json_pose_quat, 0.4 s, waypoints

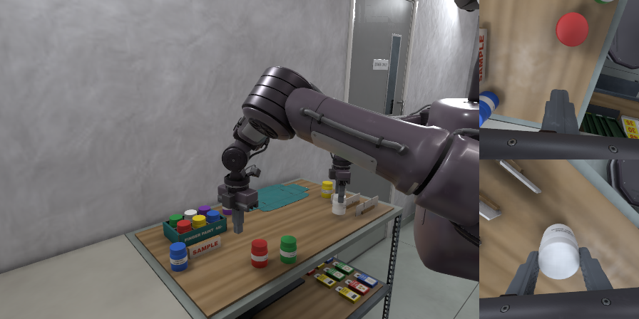R 365 -516 103, 0 1 -100, -36 93 1, 47. L 554 -24 158, 0 0 -100, -97 25 0, 0. Base. Camera 193 616 553, 47 -85 -26, -88 -48 -2
{"right": {"position": [0.365, -0.516, 0.103], "rotation": [0.002, -0.182, 0.983, 0.004], "gripper": 0.047}, "left": {"position": [0.554, -0.024, 0.158], "rotation": [0.001, -0.612, 0.791, 0.000], "gripper": 0.000}, "base": [0.000, 0.000, 0.000]}

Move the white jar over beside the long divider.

{"right": {"position": [0.338, -0.507, 0.105], "rotation": [0.000, -0.183, 0.983, 0.005], "gripper": 0.041}, "left": {"position": [0.553, -0.025, 0.159], "rotation": [0.001, -0.612, 0.791, -0.001]}}
